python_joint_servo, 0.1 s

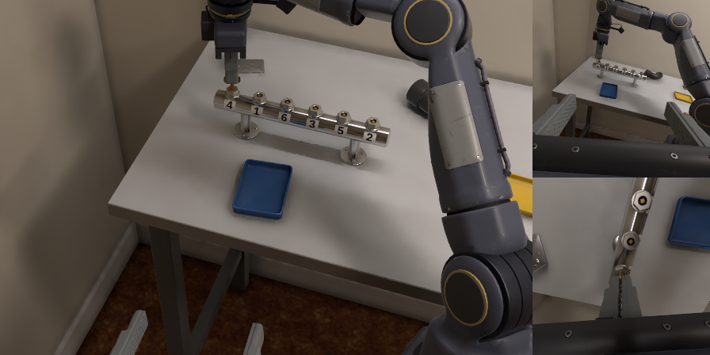R joints 42 38 40 51 -43 93 -33, 521 -495 121, 0 1 -100, -34 94 1, 2. L joints 2 2 1 119 65 71 70, 360 46 255, 9 -98 -18, -99 -12 13, 110. Torso joints 429. Camera 185 394 894, 20 -65 -73, -95 -31 2
right.servo_j([0.736, 0.669, 0.705, 0.899, -0.755, 1.615, -0.573])
right.gripper.move(0.002)
left.servo_j([0.032, 0.030, 0.021, 2.080, 1.142, 1.233, 1.223])
left.gripper.move(0.110)
torso.move(0.429)

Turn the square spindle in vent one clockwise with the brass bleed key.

right.servo_j([0.726, 0.661, 0.676, 0.903, -0.737, 1.604, -0.427])
right.gripper.move(0.000)
